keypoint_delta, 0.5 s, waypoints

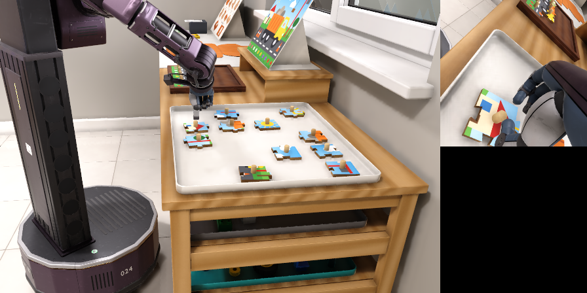R -58 382 983, 0 100 0, -4 0 100, 12, tips 14 22 91, 14 57 92, 5 37 62, -9 34 55, -18 33 50. Base. Camera 1161, 1 43 90, 100 -2 0

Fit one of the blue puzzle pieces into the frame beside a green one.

R500507502502501496501501505t500499500i500500500m500500500r500500500l500500500 B500500500
